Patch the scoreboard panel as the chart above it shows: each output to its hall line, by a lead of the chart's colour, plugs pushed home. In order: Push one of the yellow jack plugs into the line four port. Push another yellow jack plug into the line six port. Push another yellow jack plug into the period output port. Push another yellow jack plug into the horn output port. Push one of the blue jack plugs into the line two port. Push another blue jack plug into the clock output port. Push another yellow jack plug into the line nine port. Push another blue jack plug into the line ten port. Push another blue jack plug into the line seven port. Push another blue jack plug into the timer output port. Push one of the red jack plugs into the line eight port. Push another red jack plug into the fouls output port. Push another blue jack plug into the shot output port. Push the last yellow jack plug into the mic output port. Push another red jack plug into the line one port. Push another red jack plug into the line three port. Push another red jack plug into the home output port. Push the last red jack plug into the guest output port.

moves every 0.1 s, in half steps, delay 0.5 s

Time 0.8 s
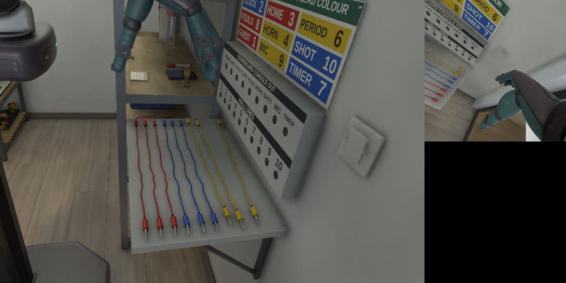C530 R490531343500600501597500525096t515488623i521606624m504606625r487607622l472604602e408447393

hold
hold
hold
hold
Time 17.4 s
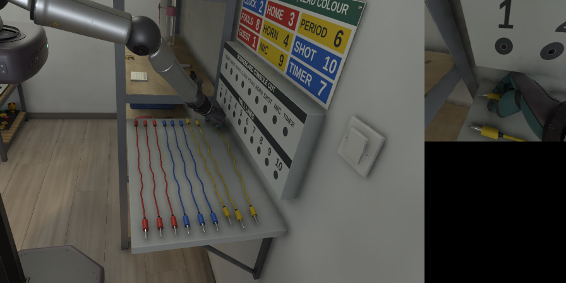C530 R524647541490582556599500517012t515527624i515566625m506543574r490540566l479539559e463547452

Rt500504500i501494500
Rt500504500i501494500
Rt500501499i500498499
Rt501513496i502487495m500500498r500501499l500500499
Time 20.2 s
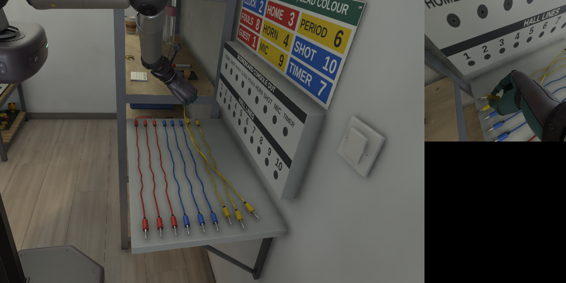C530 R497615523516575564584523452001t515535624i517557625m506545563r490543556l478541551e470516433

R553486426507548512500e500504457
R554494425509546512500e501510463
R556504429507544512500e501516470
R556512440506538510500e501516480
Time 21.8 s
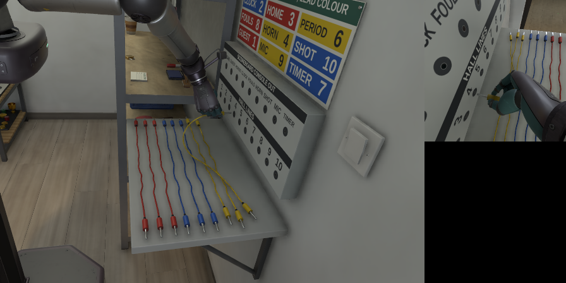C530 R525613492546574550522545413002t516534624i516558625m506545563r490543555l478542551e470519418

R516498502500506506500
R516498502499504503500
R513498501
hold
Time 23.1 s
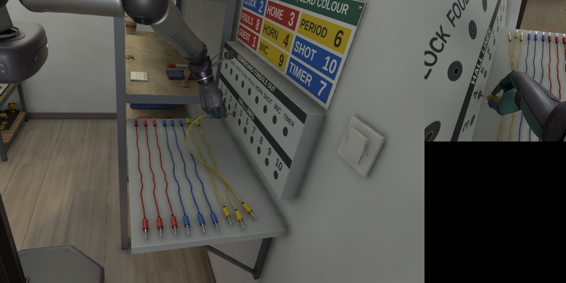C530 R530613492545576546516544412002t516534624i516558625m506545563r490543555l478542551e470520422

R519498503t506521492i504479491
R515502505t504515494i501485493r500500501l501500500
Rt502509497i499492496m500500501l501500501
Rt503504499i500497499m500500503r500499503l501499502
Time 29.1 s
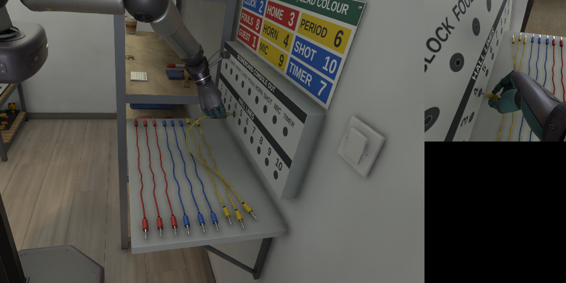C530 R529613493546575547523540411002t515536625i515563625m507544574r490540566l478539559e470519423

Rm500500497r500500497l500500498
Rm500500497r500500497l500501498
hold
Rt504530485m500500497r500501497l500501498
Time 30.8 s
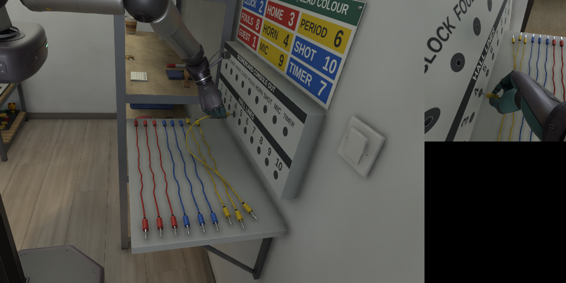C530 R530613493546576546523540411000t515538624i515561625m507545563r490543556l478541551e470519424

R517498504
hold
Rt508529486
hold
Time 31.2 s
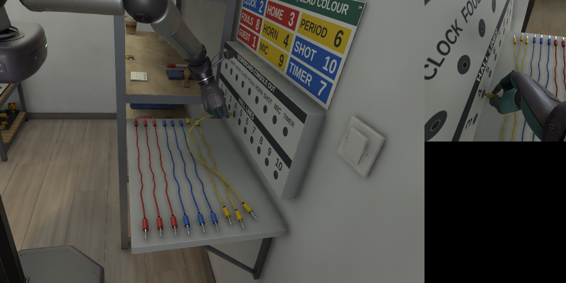C530 R532613494546575546523540411000t514538623i515561625m507545563r490543556l478541551e470520425

hold
R504500500t505515494i503483494
R499500498t499500500i500499500
R492502497t500498500i500502500
R485502495t500497500i500504500
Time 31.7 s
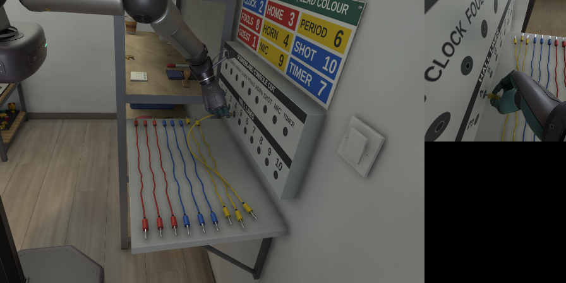C530 R532613494546575546523540411000t512539623i515561625m507545563r490543556l478541551e470520425

R466502490t501497500i500504500
R454500486e500494483
R461498487i500499500e500498483
Rt502496500m500499504r500500503l500499503
R492498497m500500506r500499504
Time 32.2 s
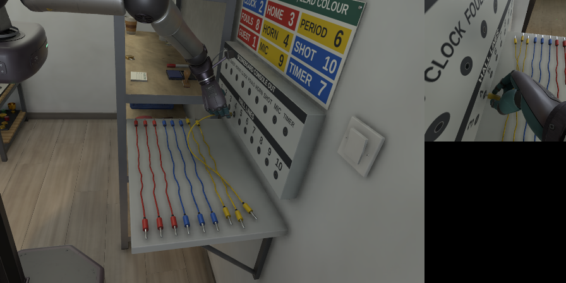C530 R532613494547575547523540412004t512535624i515563625m507545563r490543556l478541551e470520424

Rt502496501m500498505r500498507l501497504
Rm500498504l501499505
Ri499500500m499499504r500500503
Rt501506500i500496500m499501505r500499503l500500503
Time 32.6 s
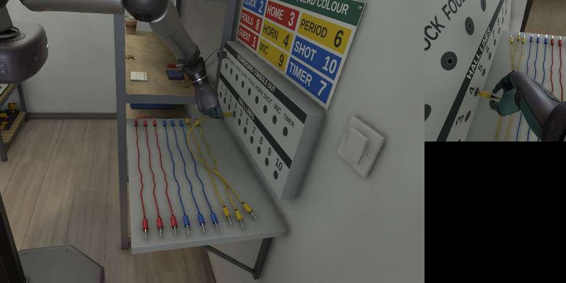C530 R526613492547575547523540412007t512533624i515565625m507544564r490543557l478541552e470519422

Ri500495500l500500502
Rt501506500i501495500r500499502
Rt500505500i500495500
Rt500504500i500495500
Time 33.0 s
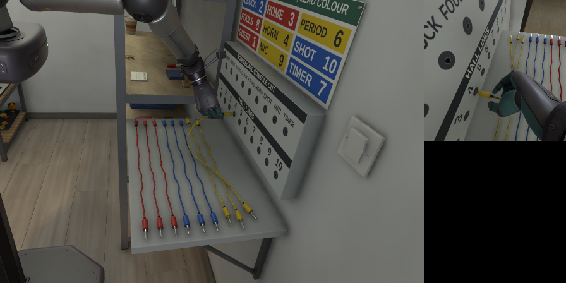C530 R526613492547575547523540412009t514529625i515564625m507542570r490541563l479539558e470519421

Rt500505500i501495500
Rt500505500i500497500
Rt500502499i500497499
Rt501509497i502489497m500500499r500500499l500500499
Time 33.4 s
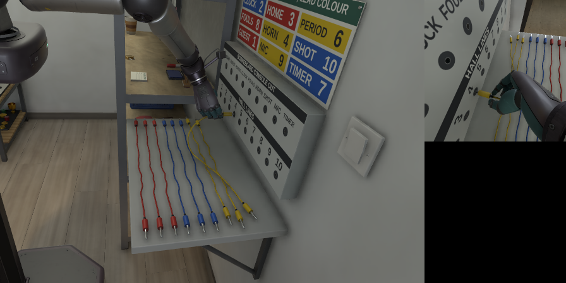C530 R526613492547575547523540412000t515536625i516558626m506544574r490540566l479539560e470519421

Rt501516494i503482494m500500497r500500497l501500497
Rt502519493i504480492
Rm500500497r500500497l501500497
R503498501m500500497r500500497l501500497
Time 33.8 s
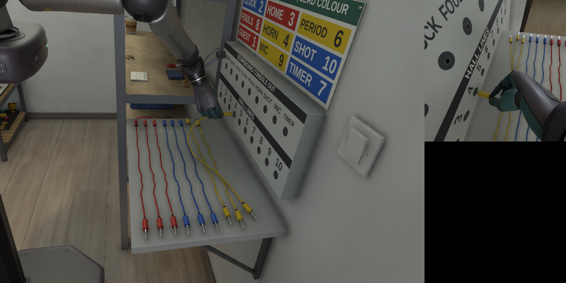C530 R526613492547575547523540412000t515539625i516557626m506544574r490540566l479539560e470519421

R510498503m500500497r500500497
R517496504m500500497r500500497l500500498
R524496506m500500497r500500497l500500498
R531496507
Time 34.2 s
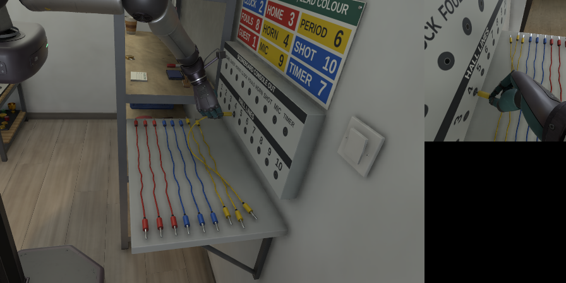C530 R526613492547575547523540412000t515539625i516555626m506544571r490540563l479539557e470519421

R538498509m500500497r500501498l500501498
R534498510
R524498506
R522498506m500501498r499501499l500501499
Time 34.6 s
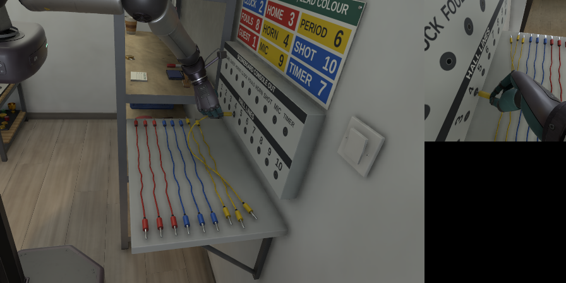C530 R527613492546575546523540411000t512540624i516555626m506544567r491540559l479539554e470519422

hold
hold
R512498504t505516494i503483493r500501500
R500498500t504505498i501494497m500499504r500500503l501499502
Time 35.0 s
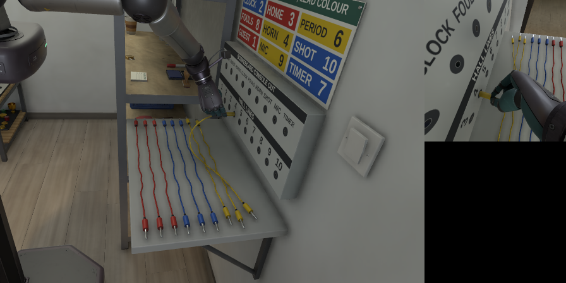C530 R529613493546576546523540411000t511540624i516555626m506544565r491541557l479540552e470520423

R484494493t504492500i499506499m500497506r500501506l501499505
R468488485t504487500i499511499m500499506r500499507l500499507
R451478468496496500500t503487501i499511500r500500504l500499506
R437470449492492501500t500493500i499507500m500500502r500500502
R438468430484486502500t500498500m500500502r500500502
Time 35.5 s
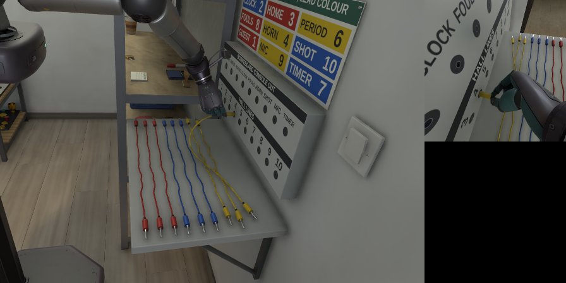C530 R529613493546576546523540411000t511540624i516556626m506545564r490541557l479541552e470520423

R449472419479480502500m500500502
R465480411471474503500m500500502e485452450
R480488409467472502500i500499500m500500502r500499501e485458456
R496494412463468504500m500500502e486466465
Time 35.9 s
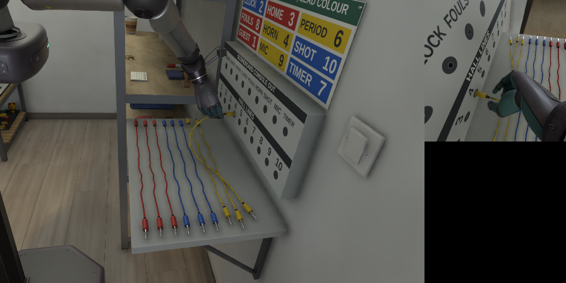C530 R523610489546576546525539411013t515527624i515567625m506543570r490541564l479539559e470514419

R507500418463468504500
R514502421463466504500
R515506423464466506500
R515508423464466506500
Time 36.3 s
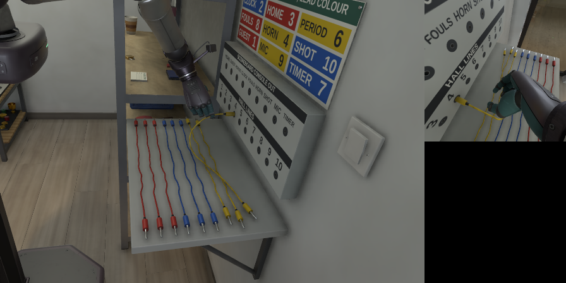C530 R516607475539583540536526411013t515527624i515567625m506543572r490541566l479539559e467506410

R514510426464468508500
R515512428464468508500
R515514428464468508500
R515518428466466507500
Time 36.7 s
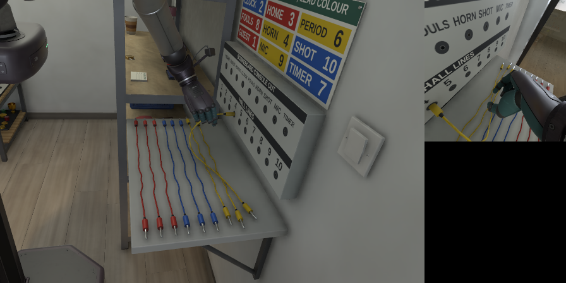C530 R517607461530591528553508416013t515527624i515566625m506543574r490540566l479539559e465500406

R515518428466466507500e496496489
R514522430465466509500e498500490
R512522433465466509500
R511526434466466511500
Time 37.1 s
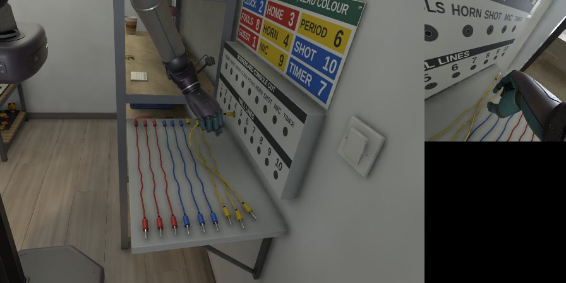C530 R520610446521597511570493429013t515527624i515566625m506543574r490540566l479539559e464497405

R511526434466466511500
R511528435466466511500
R511528435466466511500
R510530438466466511500
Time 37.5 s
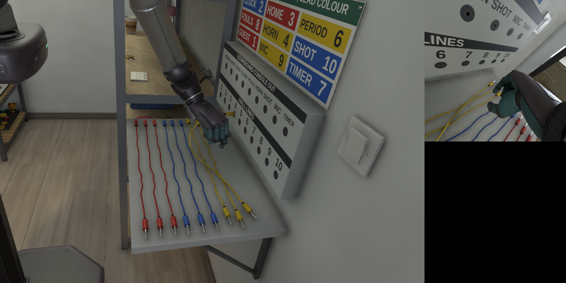C530 R522614436516599497582485445013t515527624i515566625m506543574r490540566l479539559e463497403

R510532438466466511500e506522500
R509536441466466511500e507524502
R512538442466468511500
R519540450466468511500
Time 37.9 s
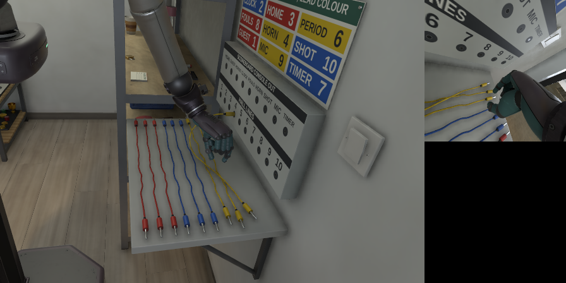C530 R524619423511597478593482468013t515527624i515566625m506543574r490540566l479539559e464497404

R528542461466468511500
R540548476466466513500
R551552489466466513500
R555552498468470512500
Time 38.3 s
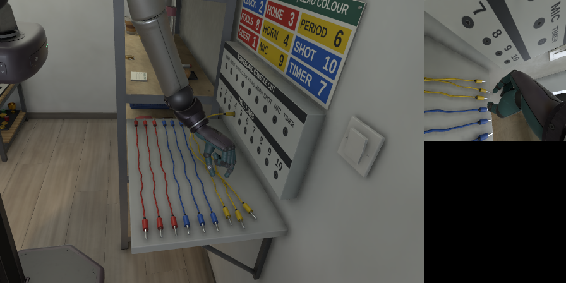C530 R526624413510592463598484488013t515527624i515566625m506543574r490540566l479539559e465501404

R552548506474474510500
R541536506480480508500
R528524506487486505500
R515512500492492501500
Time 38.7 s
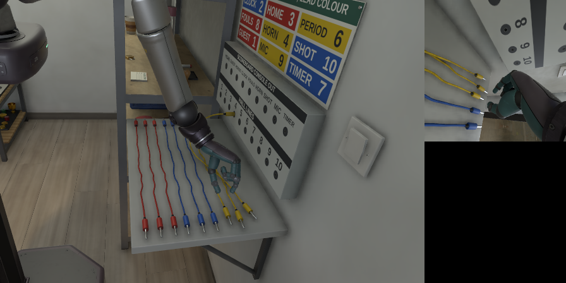C530 R533632407512584448599492510013t515527624i515566625m506543574r490540566l479539559e468508410

hold
hold
hold
R503510492500500500500
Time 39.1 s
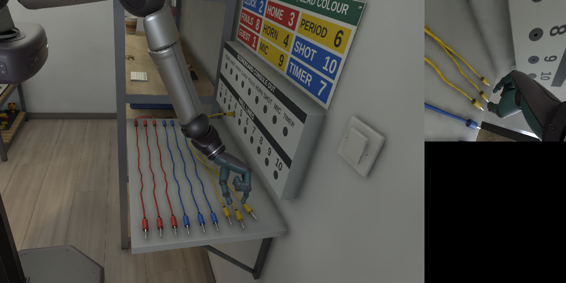C530 R541639407515577438597500523013t515527624i515566625m506543574r490540566l479539559e470517417

R508524486e500530489
R508534482
R507536484
R503530490
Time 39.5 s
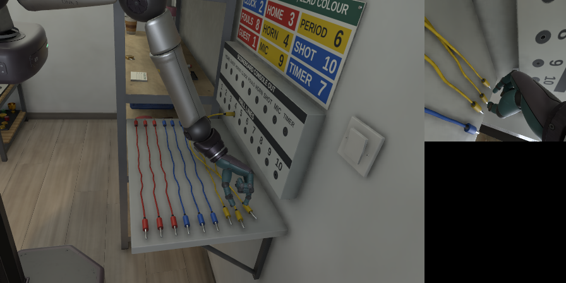C530 R542639408516576438597500525013t515527624i515566625m506543574r490540566l479539559e470518418

R500524494
hold
hold
hold
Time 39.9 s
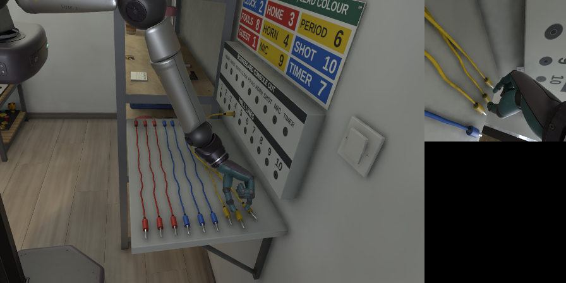C530 R543644405516576437597500525013t515527624i515566625m506543574r490540566l479539559e470524416

Ri500501501
hold
hold
hold
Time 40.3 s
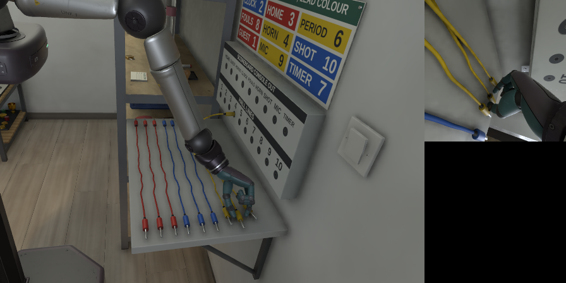C530 R543647404516576438597500525012t515527624i515566625m506543574r490540566l479539559e470527416

hold
R498502501t500504500i501495500
R498504501i501494500
Rt500504500i501494500
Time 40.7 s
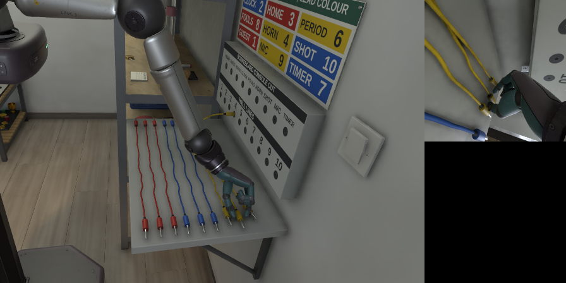C530 R543647404516576438597500525012t515527624i515566626m506543574r490540566l479539559e470527416

R497502499t500504500i501494500
Rt500504500i501493499
Rt500504500i501492499
Rt500505499i501492498
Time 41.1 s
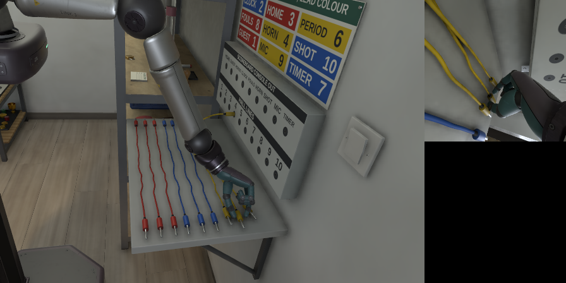C530 R544647404516576438597500525008t515530624i515562626m506543574r490540566l479539559e470527416

Rt502518494i504480492m500500498r500501498l500500498
Rt503529487i506470484m500500497r500500497
R494500500t504532485i507466482m500500497r500500497l501500497
R489488500501496502500t504532485i506466482m500500497r500500497
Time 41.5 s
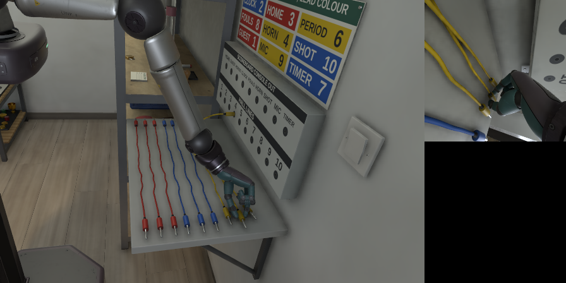C530 R544647405516576437597499525004t515532625i516559626m506543574r490540566l479539559e470527416

R485470500499494503500m500500497r500500497l501501497
R478446498495488504500t504529487i506469484m500500497r500500497
R467434498493480505500t503521492i504477490m500500497r500500497l500500498
R454430499490472506500t502515495i503483494m500500497r500501497l500500498e490416474
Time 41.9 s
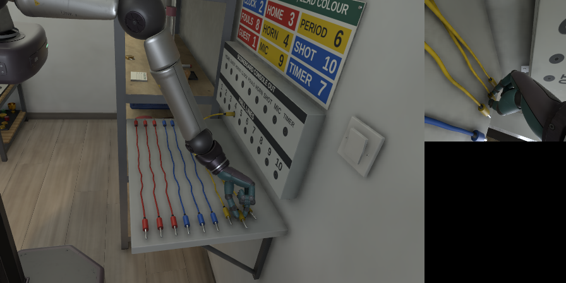C530 R544647404516576437597500525001t515534624i516557626m506543571r490540563l479539557e470527416

R445432498488464507500t503516494i503481492m500500497l500500498
R440440500486460508500t503520492i503477490m500500497r500501498l500501498
R438446501485458510500t503523491i503474488m500501498r499501498
R438452501485458510500t504527489i503472486m500501498l500501499
